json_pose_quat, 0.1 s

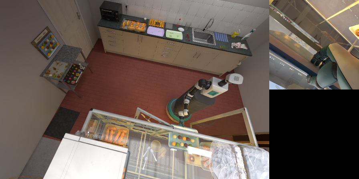R 645 -215 182, 71 18 68, 67 14 -73, 32, tips 15 22 124, 21 69 125, 4 70 125, -13 65 121, -28 65 109. Base. Camera 1084 -814 1612, -43 -13 -89, -41 91 6
{"arm": {"position": [0.645, -0.215, 0.182], "rotation": [0.714, -0.318, 0.241, -0.575], "gripper": 0.032, "thumb": [0.015, 0.022, 0.124], "index": [0.021, 0.069, 0.125], "middle": [0.004, 0.070, 0.125], "ring": [-0.013, 0.065, 0.121], "little": [-0.028, 0.065, 0.109]}, "base": [0.000, 0.000, 0.000]}

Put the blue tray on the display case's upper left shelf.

{"arm": {"position": [0.685, -0.209, 0.178], "rotation": [0.713, -0.308, 0.240, -0.583], "gripper": 0.017, "thumb": [0.015, 0.045, 0.119], "index": [0.021, 0.055, 0.121], "middle": [0.004, 0.059, 0.121], "ring": [-0.012, 0.061, 0.120]}}
